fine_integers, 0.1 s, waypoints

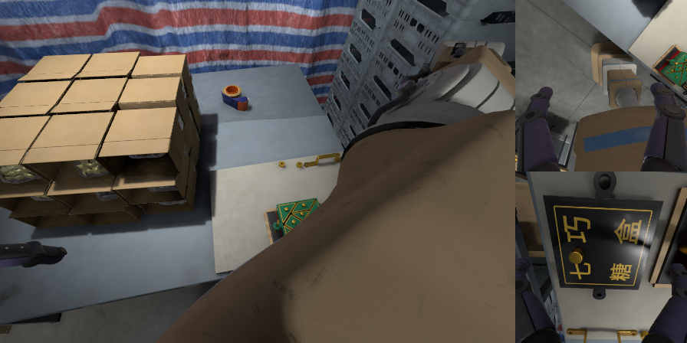R -11 -534 72, 0 0 -100, 61 79 0, 126, tips 0 -94 132, 0 94 134. L 254 128 553, 0 0 -100, 0 -100 0, 126, tips 0 75 146, 0 -74 147. Base. Head -48 56. Camera 61 -56 780, 37 -41 -83, -74 -67 0
-1096,-53391,7215,10097,29724,35,12610,0,-9448,13224,0,9418,13390,25383,12763,55340,-31413,-8,23,12610,0,7456,14602,0,-7400,14657,0,0,0,-8389,9769

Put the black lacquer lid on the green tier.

-1154,-53307,6397,9962,29735,-55,12610,0,-9423,13251,0,9370,13356,25377,12703,55345,-31420,-5,21,12610,0,7456,14602,0,-7400,14658,36,7,1,-8264,9745
